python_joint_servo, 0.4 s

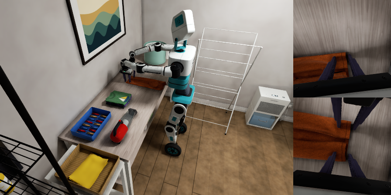R joints 86 10 -102 46 103 -73 -57, 609 -85 26, 0 16 -99, 100 0 0, 45. L joints 85 2 -102 38 104 -73 -55, 609 32 26, 0 -16 -99, 100 1 0, 45. Torso joints 404. Base. Camera -171 1518 1111, 27 -73 -62, -94 -35 0
right.servo_j([1.495, 0.182, -1.775, 0.798, 1.805, -1.276, -0.992])
right.gripper.move(0.045)
left.servo_j([1.486, 0.031, -1.780, 0.667, 1.816, -1.280, -0.962])
left.gripper.move(0.045)
torso.move(0.404)
base.move(0.000, 0.000, 0.000)

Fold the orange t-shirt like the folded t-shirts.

right.servo_j([1.485, 0.179, -1.774, 0.793, 1.800, -1.269, -0.994])
left.servo_j([1.477, 0.030, -1.781, 0.666, 1.810, -1.273, -0.962])
